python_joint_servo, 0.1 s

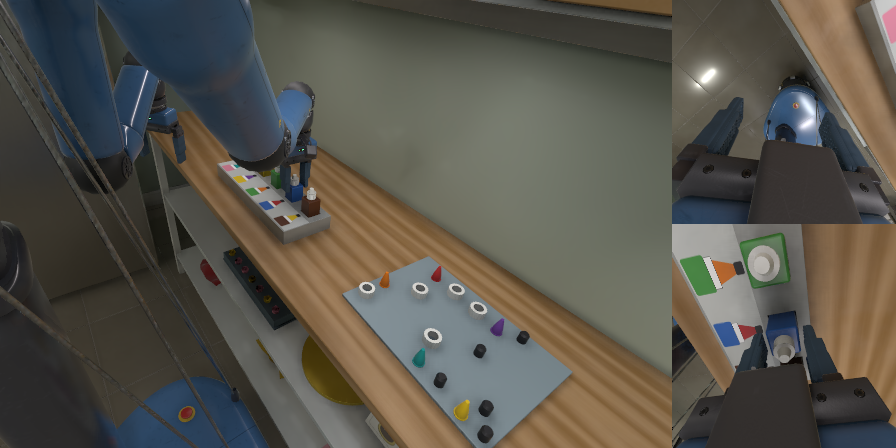R joints -46 38 54 0 -91 -43, 478 197 84, 0 1 -100, 100 -1 0, 46. L joints 58 -12 127 0 -113 -17, 227 449 115, 2 4 -100, 66 -75 -1, 94. Torso joints 784. Base. Camera 14 -504 555, 55 61 -57, 79 -61 10
right.servo_j([-0.801, 0.661, 0.942, 0.005, -1.592, -0.756])
right.gripper.move(0.046)
left.servo_j([1.013, -0.202, 2.219, 0.003, -1.974, -0.295])
left.gripper.move(0.094)
torso.move(0.784)
base.move(0.000, 0.000, 0.000)

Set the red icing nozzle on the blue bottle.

right.servo_j([-0.786, 0.648, 1.067, 0.000, -1.713, -0.774])
left.servo_j([1.012, -0.203, 2.220, 0.003, -1.974, -0.295])
